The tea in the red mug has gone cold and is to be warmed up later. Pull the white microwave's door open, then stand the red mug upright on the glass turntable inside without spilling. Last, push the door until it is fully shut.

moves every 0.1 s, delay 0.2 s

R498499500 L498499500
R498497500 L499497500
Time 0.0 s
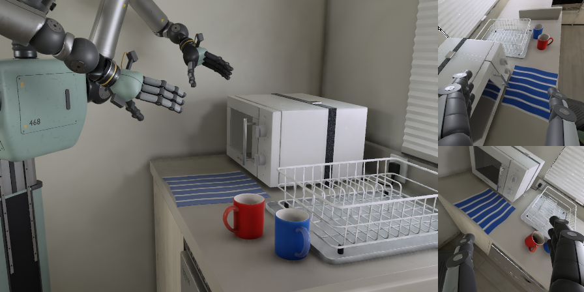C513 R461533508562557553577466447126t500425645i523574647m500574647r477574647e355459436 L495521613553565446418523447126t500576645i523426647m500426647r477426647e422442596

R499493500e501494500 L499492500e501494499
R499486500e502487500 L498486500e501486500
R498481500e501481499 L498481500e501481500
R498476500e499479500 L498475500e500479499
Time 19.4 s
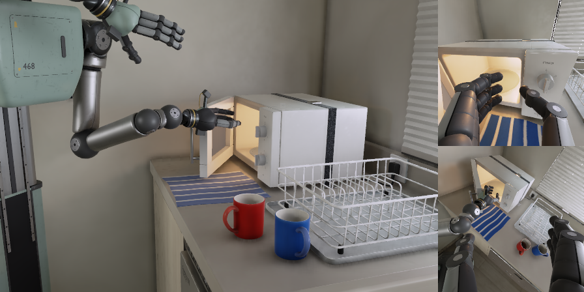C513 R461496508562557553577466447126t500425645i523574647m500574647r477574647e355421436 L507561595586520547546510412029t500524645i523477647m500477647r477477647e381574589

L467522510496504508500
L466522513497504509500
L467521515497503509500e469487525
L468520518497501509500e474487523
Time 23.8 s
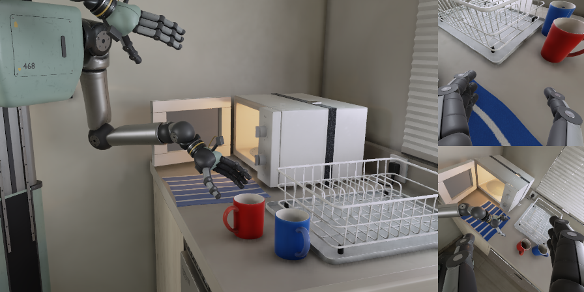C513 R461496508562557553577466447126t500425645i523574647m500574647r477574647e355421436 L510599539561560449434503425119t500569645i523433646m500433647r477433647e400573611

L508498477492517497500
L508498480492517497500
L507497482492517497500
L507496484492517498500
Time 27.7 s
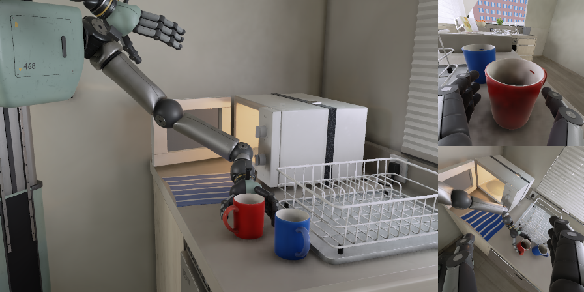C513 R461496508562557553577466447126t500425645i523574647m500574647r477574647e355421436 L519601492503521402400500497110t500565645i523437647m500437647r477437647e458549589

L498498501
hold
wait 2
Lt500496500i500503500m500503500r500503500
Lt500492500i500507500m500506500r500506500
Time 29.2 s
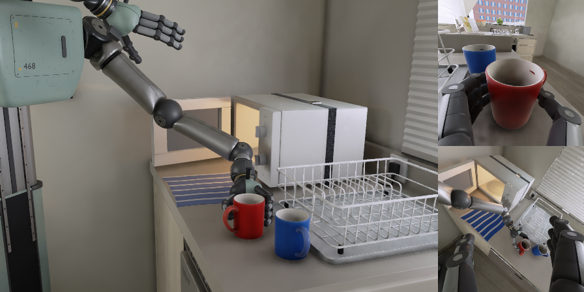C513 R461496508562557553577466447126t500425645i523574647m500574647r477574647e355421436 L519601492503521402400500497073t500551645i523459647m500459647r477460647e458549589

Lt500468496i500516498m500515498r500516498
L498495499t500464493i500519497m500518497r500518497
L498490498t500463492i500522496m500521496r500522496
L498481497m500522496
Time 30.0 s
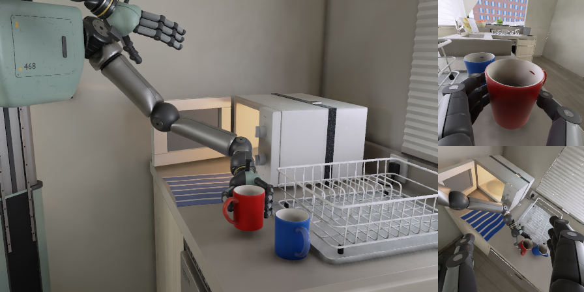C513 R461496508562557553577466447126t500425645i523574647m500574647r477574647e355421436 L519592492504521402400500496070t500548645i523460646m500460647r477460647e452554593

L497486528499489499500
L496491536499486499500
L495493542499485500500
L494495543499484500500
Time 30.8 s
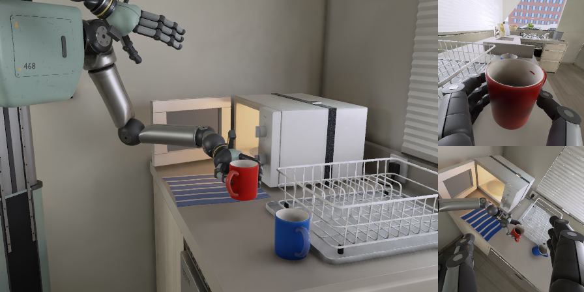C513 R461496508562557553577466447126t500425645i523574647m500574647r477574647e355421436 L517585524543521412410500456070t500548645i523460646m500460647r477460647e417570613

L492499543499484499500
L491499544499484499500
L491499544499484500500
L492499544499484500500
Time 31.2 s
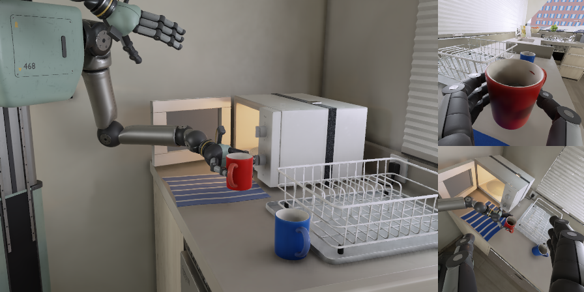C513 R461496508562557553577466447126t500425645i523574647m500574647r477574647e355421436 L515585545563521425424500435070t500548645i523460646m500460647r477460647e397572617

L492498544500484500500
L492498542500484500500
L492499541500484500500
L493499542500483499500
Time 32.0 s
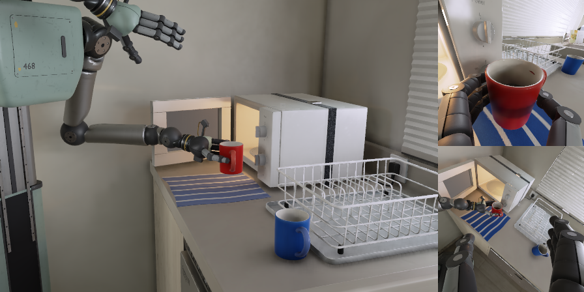C513 R461496508562557553577466447126t500425645i523574647m500574647r477574647e355421436 L509585584591521465464500407070t500548645i523460646m500460647r477460647e368569611

L497498541500483500500
L499498540500484500500
L502498538500485499500
L504498535500486499500
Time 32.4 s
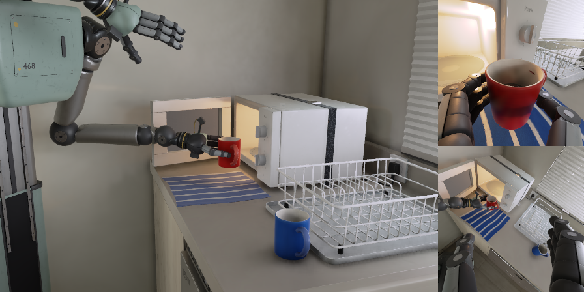C513 R461496508562557553577466447126t500425645i523574647m500574647r477574647e355421436 L508585603597521489488500401070t500548645i523460646m500460647r477460647e363569604

L505498531500487500500
L505498523499490500500
L503498517499493500500
L501498510500496500500
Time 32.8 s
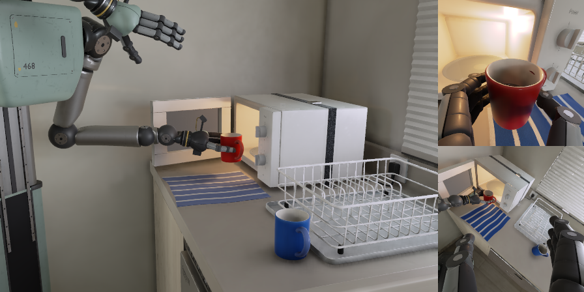C513 R461496508562557553577466447126t500425645i523574647m500574647r477574647e355421436 L511585617598520507507500400070t500548645i523460646m500460647r477460647e366570599

hold
hold
hold
hold
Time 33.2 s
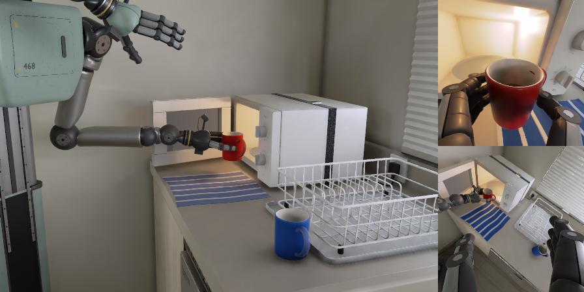C513 R461496508562557553577466447126t500425645i523574647m500574647r477574647e355421436 L511585619597521510511500401070t500548645i523460646m500460647r477460647e367570598

hold
L500499500
hold
L499498500
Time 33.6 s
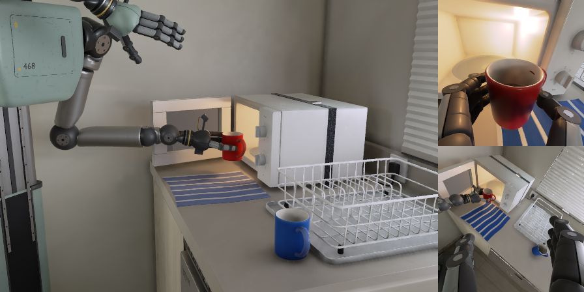C513 R461496508562557553577466447126t500425645i523574647m500574647r477574647e355421436 L512585619597521510510500401070t500548645i523460646m500460647r477460647e367570598

hold
hold
L503498503500499500500
L509498506500498500500
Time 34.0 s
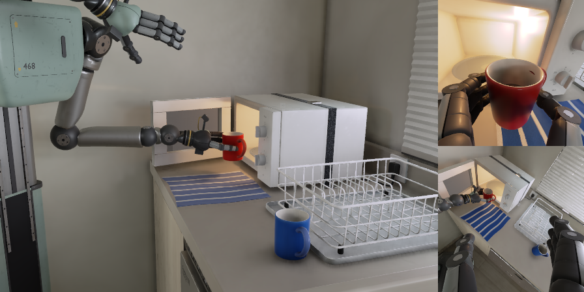C513 R461496508562557553577466447126t500425645i523574647m500574647r477574647e355421436 L512585619597521510510500401070t500548645i523460646m500460647r477460647e367570598

L517499510500497500500
L523499514500496500500
L528498517500495500500
L532498520500494500500
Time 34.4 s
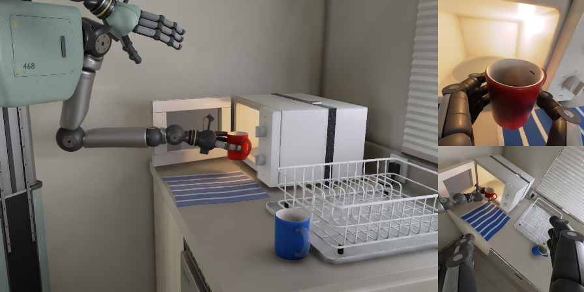C513 R461496508562557553577466447126t500425645i523574647m500574647r477574647e355421436 L519585623597521514515500401070t500548645i523460646m500460647r477460647e375573598

L533498521499494500500
L533497520499495500500
L530497519500496500500e535501509
L525497517500496500500
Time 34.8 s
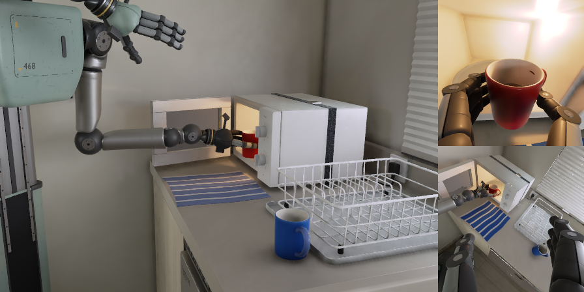C513 R461496508562557553577466447126t500425645i523574647m500574647r477574647e355421436 L534585632595521522523500403070t500548645i523460646m500460647r477460647e392575599

L523498517500497499500
L522498516500497499500
L522497515500497500500
L523495514500498500500
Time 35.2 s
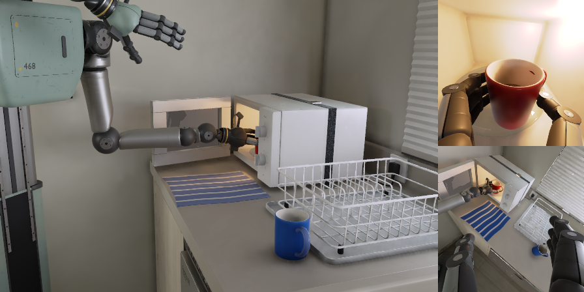C513 R461496509562557553577466447126t500425645i523574647m500574647r477574647e355421436 L546586640594520527528500404070t500548645i523460646m500460647r477460647e404574603

L522495515500498500500
L520495515500498500500
L515497512500498500500
L511499509
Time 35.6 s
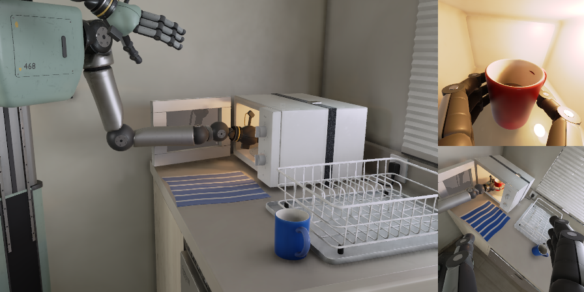C513 R462496509562557553577466447126t500425645i523574647m500574647r477574647e355421436 L557585647593521530531500405070t500548645i523460646m500460647r477460647e416572605

L505504504
L501505501
L498507499
L498506499
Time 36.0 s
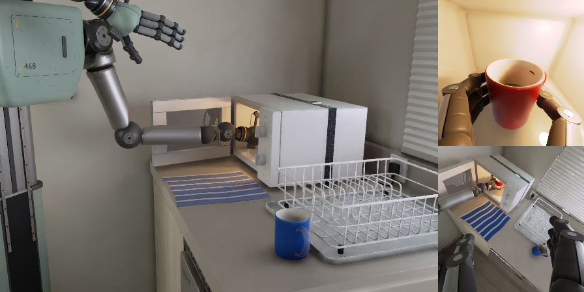C513 R461496509562557553577466447126t500425645i523574647m500574647r477574647e355421436 L560587649593521531532500405070t500548645i523460646m500460647r477460647e420571606

hold
hold
hold
L498504499t500472496i500517498m500516498r500517498
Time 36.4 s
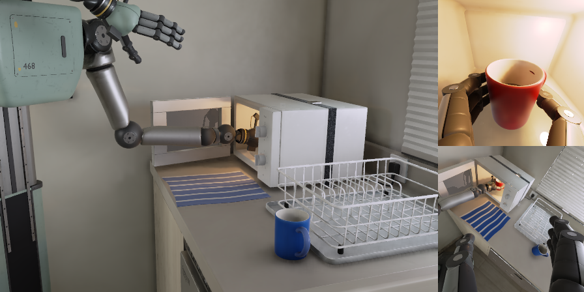C513 R461496508562557553577466447126t500425645i523574647m500574647r477574647e355421436 L560588649593520531532500405070t500548645i523460647m500460647r477460647e421571606

Lt500490500i500506500m500506500r500506500
Lt500501500i500499500m500499500r500499500
hold
Li500499500m500499500r500499500
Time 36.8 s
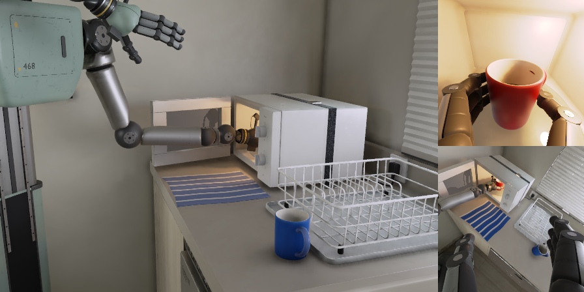C513 R461496508562557553577466447126t500425645i523574647m500574647r477574647e355421436 L560588649593520531532501405073t500549645i523459647m500459647r477459647e421571606

Lt500500501i500499500m500499500
Lt500502500i500497500m500497500r500497500
Lt500506500i500491500m500491500r500491500
L498499500t500509500i500488500m500488500r500487500
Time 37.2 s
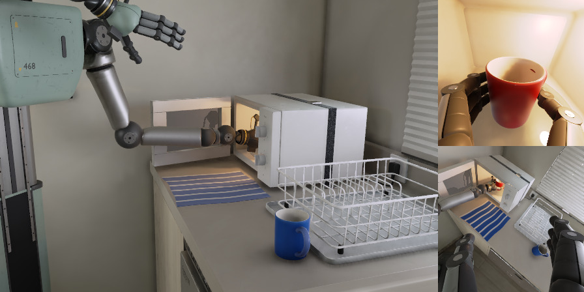C513 R461496508562557553577466447126t500425645i523574647m500574647r477574647e355421436 L560589649593521531532500405076t500551645i523457647m500457647r477457647e420571606

Lt500511500i500487500m500487500r500487500
Lt500510500i500489500m500490500r500490500
Lt500505500
Lt500501500
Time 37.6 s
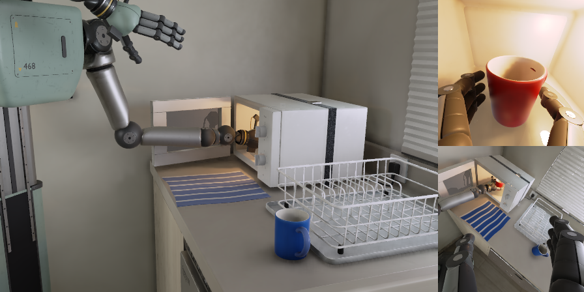C513 R461496508562557553577466447126t500425645i523574647m500574647r477574647e355421436 L560590649593521531532500405100t500561645i523443647m500443647r477443647e420571606

hold
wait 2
L497498499
L492496497
L485495495
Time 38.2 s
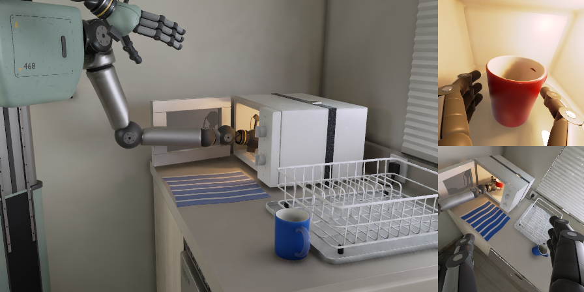C513 R461496508562557553577466447126t500425645i523574647m500574647r477574647e355421436 L560589649593521531532500405103t500562645i523440647m500441647r477440647e420571606

L478494493
L473494491e474506495
L471495490e473505495
L471497490e473505493
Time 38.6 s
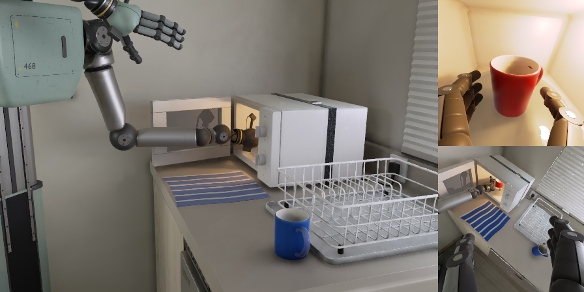C513 R461496508562557553577466447126t500425645i523574647m500574647r477574647e355421436 L553588647593521531532500405103t500562645i523440647m500441647r477440647e411573604

L470493490499499503500e474504492
L469487491497499507500
L470481492496500510500
L474479494495500511500
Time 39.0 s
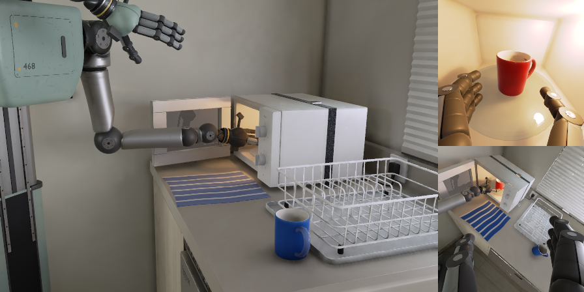C513 R461496508562557553577466447126t500425645i523574647m500574647r477574647e355421436 L540585642592525531533500405103t500562645i523440647m500441647r477440647e399575601

L480480497496500510500
L488487498497500507500
L494493499
hold
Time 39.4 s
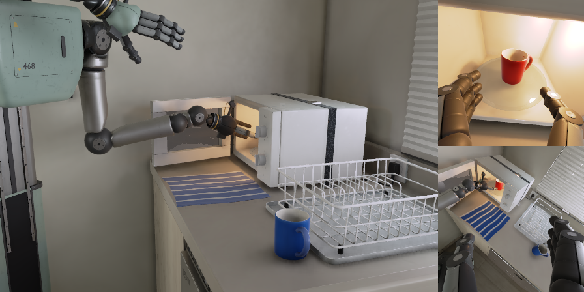C513 R461496508562557553577466447126t500425645i523574647m500574647r477574647e355421436 L530577640587540530533499406103t500562645i523440647m500441647r477440647e396575601

hold
hold
L494492501498499503500
L488484501497499506500
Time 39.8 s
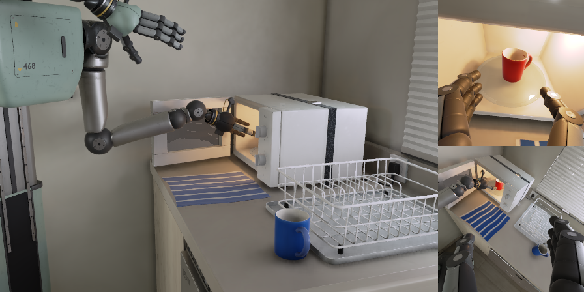C513 R461496508562557553577466447126t500425645i523574647m500574647r477574647e355421436 L529577640586541529533498406103t500562645i523440647m500441647r477440647e395575601

L480473501495498508500
L472464502493497511500
L471456502494497510500
L474451504496496508500
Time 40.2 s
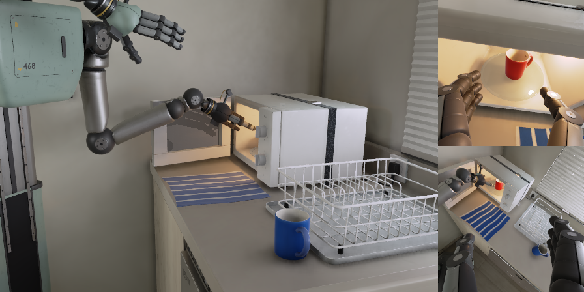C513 R461496508562557553577466447126t500425645i523574647m500574647r477574647e355421436 L521566640579554528537495407103t500562645i523440647m500441647r477440647e399575600

L476449507497496506500
L477449511497497503500
L475454516496497502500
L471459522496495502500
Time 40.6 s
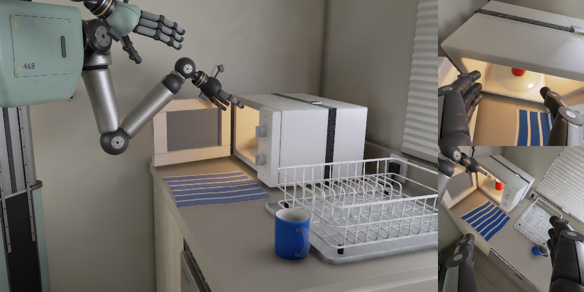C513 R461496508562557553577466447126t500425645i523574647m500574647r477574647e355421436 L511545643573562529542494409103t500562645i523440647m500441647r477440647e416573592

L466473530495493502500
L462489535493491503500
L463506531490490503500e512495503
L468517524488490502500
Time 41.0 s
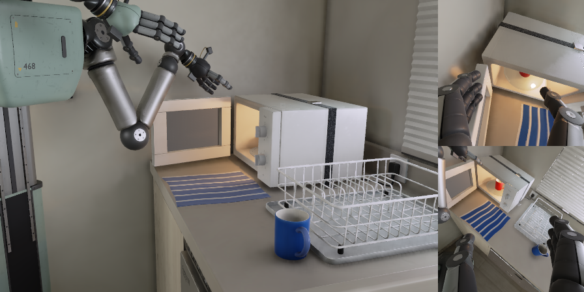C513 R461496508562557553577466447126t500425645i523574647m500574647r477574647e355421436 L497533654568567530550487414103t500562645i523440647m500441647r477440647e431568593

L478520512488492500500
L487518503490494499500
L493513498491495499500
L497509495492496498500
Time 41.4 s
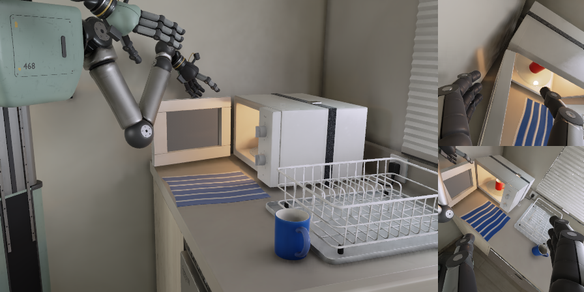C513 R461496508562557553577466447126t500425645i523574647m500574647r477574647e355421436 L487541660565572526560474424103t500562645i523440647m500441647r477440647e433567589

L501507490492496497500
L504507483491496498500
L509506474489496499500
L514506466486495499500r500502500
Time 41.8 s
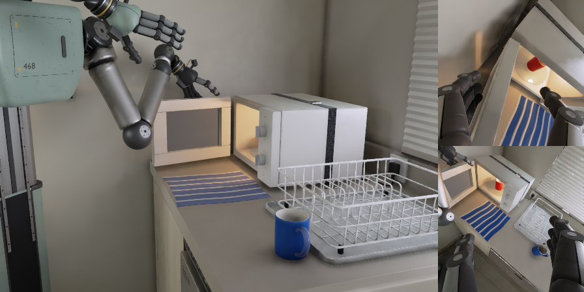C513 R461496508562557553577466447126t500425645i523574647m500574647r477574647e355421436 L488545656566573521563462432103t500562645i523440647m500441647r477438647e432567584

L518504461486495498500r500507501
L520501460488497497500r500506501
L521498461491499496500
L521496463493501494500r500501500
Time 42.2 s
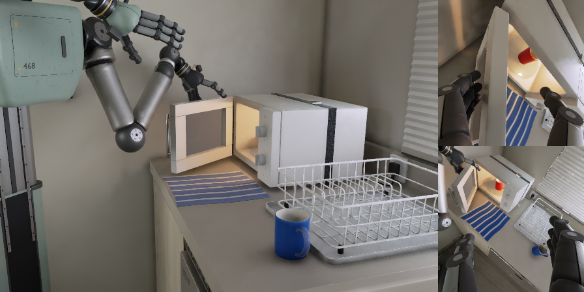C513 R461496508562557553577466447126t500425645i523574647m500574647r477574647e355421436 L495547640566574512567449445103t500562645i523440647m500441647r477440647e427568579

L516495468498505496500r500499500
L510495472504510499500e496498489
L507496476507512500500e497499492
L506497478508513500500e498499494
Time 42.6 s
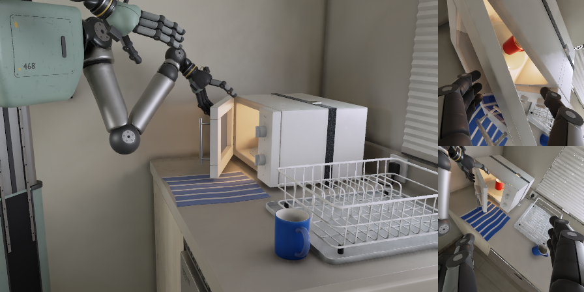C513 R461496508562557553577466447126t500425645i523574647m500574647r477574647e355421436 L503546625569572505561445442104t500562645i523440647m500441647r477441647e424568573

L507497479509513500500e499500495
L509496478509513499500e499499495
L511496477508513499500e499498495
L512497478508512498500e500498495
